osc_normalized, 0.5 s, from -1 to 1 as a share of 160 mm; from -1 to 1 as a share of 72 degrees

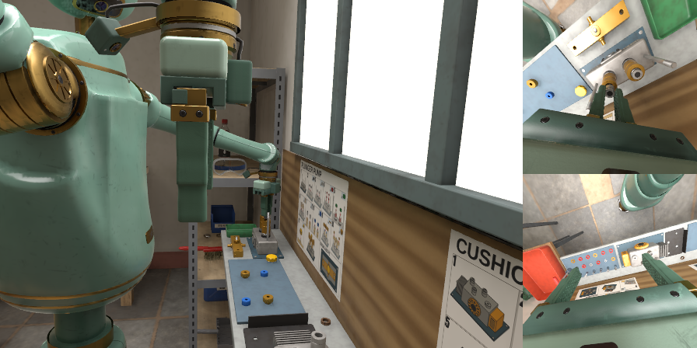R 276 -401 414, 0 0 -100, 0 100 0, 110. L 455 508 141, 0 0 -100, 67 74 0, 16. Base. Camera 299 -715 480, 11 98 -16, 99 -10 3

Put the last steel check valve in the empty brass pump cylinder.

[0.000, 0.000, 0.000, 0.000, 0.000, 0.000, -1.00, 0.009, -0.009, -0.075, 0.000, 0.000, 0.000, 1.00, 0.000, 0.000, 0.000]
